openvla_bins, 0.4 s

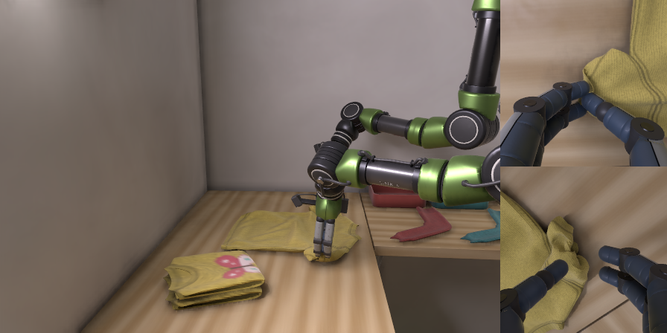R 246 72 1388, -12 94 31, 70 -15 70, 30, tips 0 -24 145, 12 23 146, -12 22 146. L 171 196 1045, -7 97 25, 31 -22 93, 0, tips 0 7 145, 12 -3 147, -12 -3 146. Base. Camera 467, -3 -97 -23

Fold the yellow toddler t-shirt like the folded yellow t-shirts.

129 135 128 118 181 129 64 128 128 128 128 128 128 128 128 128 128 128 128 128 128 128 0 128 128 128 128 128 128 128 128 128 128 128 128
